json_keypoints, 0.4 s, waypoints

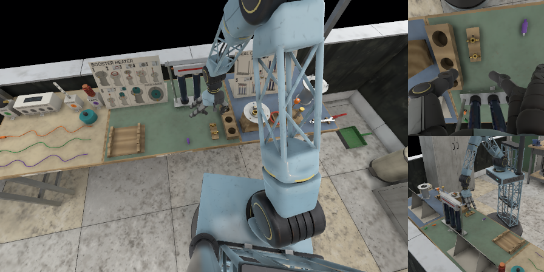R 586 232 901, 0 -3 -100, -14 99 -3, 67, tips 0 -51 176, 30 123 158, 0 39 178, -30 124 157. Camera 5 211 1688, 47 6 -88, 12 -99 0
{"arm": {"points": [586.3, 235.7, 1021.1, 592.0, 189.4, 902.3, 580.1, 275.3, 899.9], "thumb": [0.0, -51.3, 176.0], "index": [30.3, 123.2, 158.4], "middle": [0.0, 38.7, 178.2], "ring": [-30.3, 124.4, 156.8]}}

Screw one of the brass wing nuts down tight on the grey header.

{"arm": {"points": [580.5, 223.8, 944.6, 589.6, 189.8, 824.7, 570.0, 257.1, 824.6], "thumb": [0.0, -43.0, 175.6], "index": [30.3, 125.1, 157.2], "middle": [0.0, 32.7, 177.2]}}
